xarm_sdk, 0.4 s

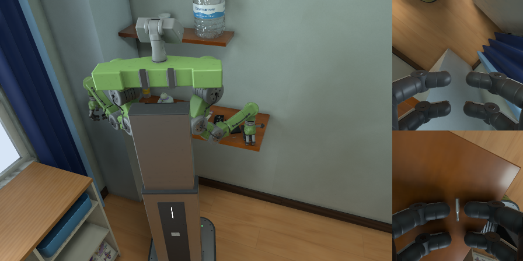R 299 -441 917, 0 0 -100, -99 -12 0, 13, tips 18 -15 130, 18 15 130, -18 14 130, -18 -15 130. L 368 484 1070, 1 0 -100, -34 94 0, 14, tips 18 15 131, 18 -14 130, -18 -14 130, -18 15 130. Base. Camera -1094 -211 2093, 79 5 -61, 3 -100 -4
right.set_servo_cartesian([299.4, -440.9, 916.8, -179.8, 0.0, -83.3])
right.set_gripper_position(89)
right.move_thumb(18.4, -14.6, 130.0)
right.move_index(18.4, 14.6, 129.9)
right.move_middle(-18.4, 14.3, 129.9)
right.move_ring(-18.4, -15.0, 130.0)
left.set_servo_cartesian([367.9, 483.9, 1069.5, -179.8, 0.4, -160.2])
left.set_gripper_position(94)
left.move_thumb(18.4, 15.4, 130.7)
left.move_index(18.4, -14.5, 130.2)
left.move_middle(-18.4, -14.5, 130.2)
left.move_ring(-18.4, 14.5, 130.2)
base.move(0.0, 0.0, 0.0)

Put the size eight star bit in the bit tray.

right.set_servo_cartesian([298.6, -440.2, 915.5, -179.8, 0.1, -83.3])
right.set_gripper_position(30)
right.move_thumb(18.4, -9.8, 131.1)
right.move_index(18.4, 10.0, 130.6)
right.move_middle(-18.4, 9.9, 130.7)
right.move_ring(-18.4, -9.9, 130.9)
left.set_servo_cartesian([368.1, 483.9, 1069.5, -179.8, 0.4, -160.2])
left.set_gripper_position(95)
left.move_thumb(18.4, 15.7, 130.0)
left.move_index(18.4, -14.7, 130.3)
left.move_middle(-18.4, -14.7, 130.3)
left.move_ring(-18.4, 14.8, 130.3)
base.move(0.1, -0.1, 0.0)
